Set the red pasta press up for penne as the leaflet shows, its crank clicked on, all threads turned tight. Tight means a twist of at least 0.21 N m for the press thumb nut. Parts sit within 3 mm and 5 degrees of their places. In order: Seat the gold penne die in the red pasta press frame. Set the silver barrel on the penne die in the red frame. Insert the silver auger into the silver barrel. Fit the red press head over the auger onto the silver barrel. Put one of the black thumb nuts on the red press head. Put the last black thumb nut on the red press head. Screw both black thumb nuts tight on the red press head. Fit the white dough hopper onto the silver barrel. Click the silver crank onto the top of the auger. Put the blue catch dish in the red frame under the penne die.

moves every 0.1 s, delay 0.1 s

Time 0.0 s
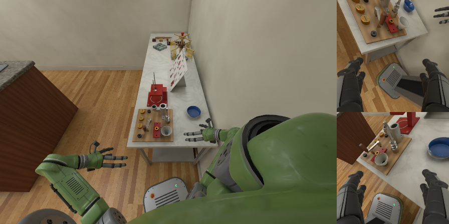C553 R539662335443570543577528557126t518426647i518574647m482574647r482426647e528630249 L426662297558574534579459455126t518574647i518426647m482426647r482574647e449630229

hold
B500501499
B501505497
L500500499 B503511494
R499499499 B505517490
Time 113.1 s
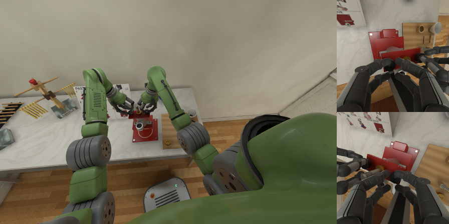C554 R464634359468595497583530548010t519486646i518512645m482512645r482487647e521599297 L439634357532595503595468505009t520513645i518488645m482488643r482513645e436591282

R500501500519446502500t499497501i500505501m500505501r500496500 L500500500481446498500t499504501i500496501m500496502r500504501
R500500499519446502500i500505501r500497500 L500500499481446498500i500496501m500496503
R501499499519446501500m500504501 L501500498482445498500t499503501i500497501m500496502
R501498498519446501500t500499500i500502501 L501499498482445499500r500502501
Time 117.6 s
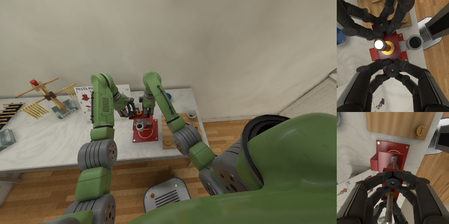C554 R464642359477597498515502401003t519491644i518510645m482511646r482490645e517610300 L439642357524597502473509404003t519509644i518490645m482488645r482511645e438600282

R500499499486557500500t500503499i500491497m500490495r500508496 L501498500515557501500i500512494
R500498499486557500500t500504499i500490496m500488495r500509496 L501498499515557501500t499496498r500487495
R500498499486557500500t499505498i500487494m500486493r500511495 L501499499514557501500
R500499499486557500500r500510496 L501499500514557501500
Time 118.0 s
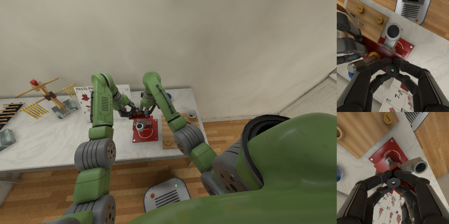C554 R464642359477597498432482429004t519491644i518510645m482511646r482491644e519604298 L439642357524597502409523465002t519508644i518490645m482490645r482512645e438596281

R500498499486556500500 L501498500515557500500t499497499
R500498499486556500500i500488494m500487494r500508497e500494501 L501498499515557500500e499499500
R500499499486556499500e499501503 L501499500515556501500
R500498499486557499500t500506498i500490495m500489495r500506499 L501499500515557501500e500503502
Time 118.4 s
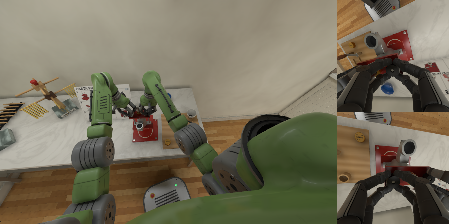C554 R464641359477597499403477502004t519490645i518510645m482511645r482492643e519601297 L439641357524597502413521545001t519508643i518491644m482490645r482511645e438593281

R500498500485557500500t500507497i500488494m500488495r500506499e499498503 L502499500515557501500
R500499500485557500500e500500503 L502499499515557500500e499503500
R501500499485557500500t499507497i500489494m500490496r500505499e500500502 L502500499515557500500t499499501i500510496m500512494r500487494e499504500
R500500499486557500500i500487493m500489495r500506499e500499501 L502500500515556500500
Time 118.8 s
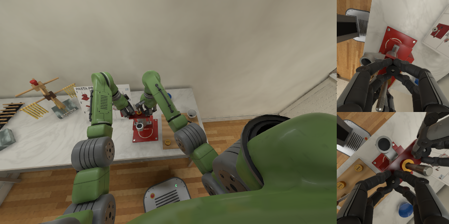C554 R464641360477597499428484568004t519489645i518510646m482510644r482492643e519601298 L439641357523597502463507593001t519508643i518491643m482490645r482511646e438593281

R500500500486557500500t499507497e500501502 L502500500515557500500e499501500
R501500499485557501500m500490496e500500502 L502500499514557500500e499504501
R501500499485557501500t500508496m500491497e501500502 L502500499514557500500e499506502
R500500499486557501500e500502502 L502500500514557500500t499497499i500508498m500511494
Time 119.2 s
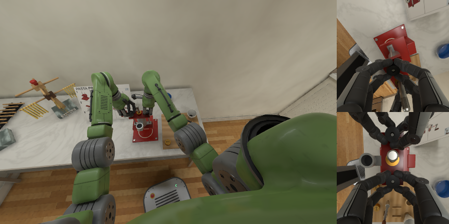C554 R464641360477597498499502600004t519489646i518510646m482509643r482491643e519601298 L439641357523597502541489590001t519509644i518492643m482490645r482511646e438594281

R500500499486557500500e500503501 L502500499514557500500e499499501
R500500499486557500500 L502500499514556500500
R500500499486557500500e501498500 L502500500514557500500e499500502
R500500499488553500500t499508496m500493498r500509497e501501500 L502500500513553500500t499495498m501509496
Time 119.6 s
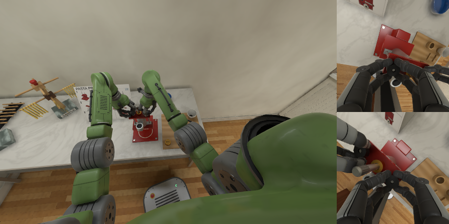C554 R464641360477597498571518568003t519489645i518509645m482509643r482490644e519600298 L438641357523597502593477530003t519510645i518491644m482491643r482511646e438593281

R500500499492534501500 L503500500509535499500e499501501
R500500499497514501500 L503500500504514499500
hold
Li501509496m501508498r501488494
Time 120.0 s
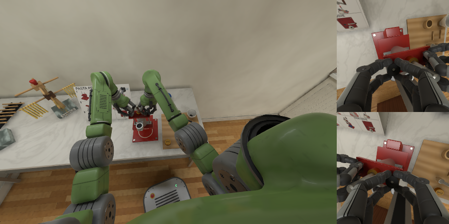C554 R464640360477597499592523532003t519490645i518509644m482509644r482489645e519600298 L438641357523597501597477488003t520511645i518491644m482491642r482510645e438592281

Rt499506497i500491496m500494498r500508497 Lt499495498i501507497m501506499r501491496
R500496499499499503500t500502499i500497499m500498499r500503499 L502496500501499496500t500498499i500502499m500502500r500497499
R500491499499498505500t500499500i500501500m500501500r500499500 L502491500501498494500t500501500i500499500m500499500r500501500
R501485499500498507500i500501500m500501500 L501485500501498493500t500502500i500499500
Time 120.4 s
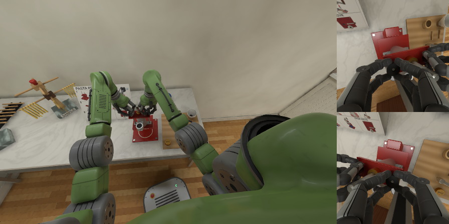C554 R464640359475597498592524532005t519489645i518510645m482510644r482489646e520600297 L439640357526597501596475489005t520511646i518490645m482490643r482510645e438592281

R502481499502494507500t500497500i500501499m500501499r500498499 L501481499501494494500t500502500i500499499m500499499r500502500
R502485499507477505500t500497500i500501499m500499498r500497500 L501486498494477495500t500503500i500499499m500500499r500502500
R501494499513458503500t500497500 L501494498487459497500t500503500i500498500r500503500
R500500500517448502500t500497501i500504501m500502501r500496501 L500500500482448498500t499504500i500496501m500497501r500505500
